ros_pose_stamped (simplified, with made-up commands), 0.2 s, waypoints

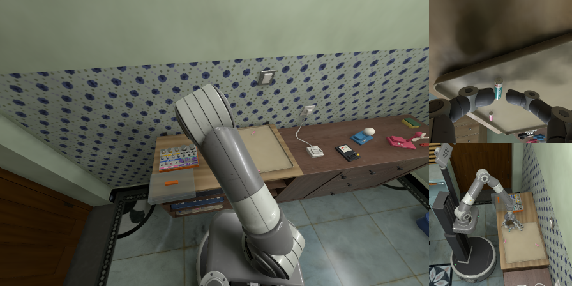R 487 77 878, 6 -44 -90, 99 -11 12, 15, tips 0 -21 158, 30 125 156, 0 18 160, -30 124 158. Base. Camera 16 163 1652, 62 4 -78, 7 -100 0
pose: {position: {x: 0.4867, y: 0.0770, z: 0.8783}, orientation: {x: 0.734, y: 0.640, z: -0.123, w: 0.191}}
gripper: {position: 0.0152}
thumb: {thumb_x: 0.0000, thumb_y: -0.0206, thumb_z: 0.1578}
index: {index_x: 0.0303, index_y: 0.1249, index_z: 0.1565}
middle: {middle_x: 0.0000, middle_y: 0.0179, middle_z: 0.1602}
ring: {ring_x: -0.0303, ring_y: 0.1238, ring_z: 0.1579}
base: {forward: 0.0000, left: 0.0000, turn_left: 0.000}

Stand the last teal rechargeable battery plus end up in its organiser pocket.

pose: {position: {x: 0.4874, y: 0.0774, z: 0.8690}, orientation: {x: 0.734, y: 0.640, z: -0.122, w: 0.191}}
thumb: {thumb_x: 0.0000, thumb_y: -0.0202, thumb_z: 0.1570}
index: {index_x: 0.0303, index_y: 0.1245, index_z: 0.1564}
middle: {middle_x: 0.0000, middle_y: 0.0177, middle_z: 0.1604}
ring: {ring_x: -0.0303, ring_y: 0.1251, ring_z: 0.1570}
base: {forward: 0.0001, left: 0.0000, turn_left: 0.000}
